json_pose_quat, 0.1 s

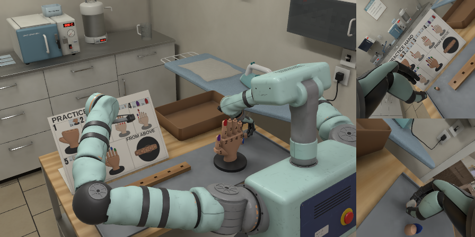R 599 -308 33, 0 0 -100, -15 -99 0, 13, tips 13 26 104, 18 52 105, 3 51 104. L 525 362 270, 0 -1 -100, -100 8 0, 28, tips 12 -19 105, 17 -60 105, 4 -60 105. Base. Camera -397 649 881, 75 -45 -49, -53 -85 -3
{"right": {"position": [0.599, -0.308, 0.033], "rotation": [0.000, -0.997, 0.074, 0.002], "gripper": 0.013, "thumb": [0.013, 0.026, 0.104], "index": [0.018, 0.052, 0.105], "middle": [0.003, 0.051, 0.104]}, "left": {"position": [0.525, 0.362, 0.270], "rotation": [0.003, 0.678, -0.735, 0.001], "gripper": 0.028, "thumb": [0.012, -0.019, 0.105], "index": [0.017, -0.060, 0.105], "middle": [0.004, -0.060, 0.105]}, "base": [0.000, 0.000, 0.000]}

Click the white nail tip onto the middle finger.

{"right": {"position": [0.596, -0.311, 0.039], "rotation": [-0.001, -1.000, -0.017, 0.003], "gripper": 0.000, "thumb": [0.014, 0.034, 0.102], "index": [0.018, 0.045, 0.103], "middle": [0.003, 0.050, 0.104]}, "left": {"position": [0.524, 0.362, 0.271], "gripper": 0.029}}
